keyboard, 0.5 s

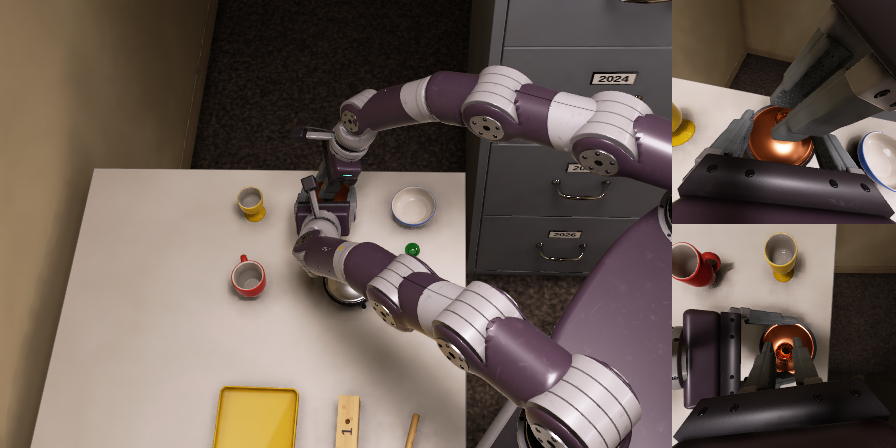R -141 1395 829, -38 92 -6, -15 0 99, 26. L -139 1436 829, 4 57 82, 100 0 -4, 81. Camera 1484, -8 88 47, 100 9 0

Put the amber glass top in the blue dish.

R> d60 r27 s6 e2 x26 L> x1
